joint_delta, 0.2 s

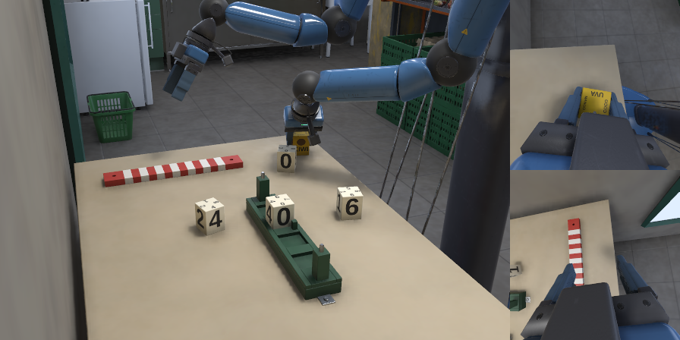R joints 11 15 89 12 -74 -14, 641 -274 178, 54 11 -84, 7 -99 -8, 78. L joints -46 9 71 34 -65 -71, 326 -196 34, -16 -56 -81, -96 28 0, 48. Torso joints 815. Base. Camera 868 1059 579, -28 -86 -42, -95 32 -1

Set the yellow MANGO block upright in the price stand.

R500500501500500500500 L501493524495487512485 B500500500
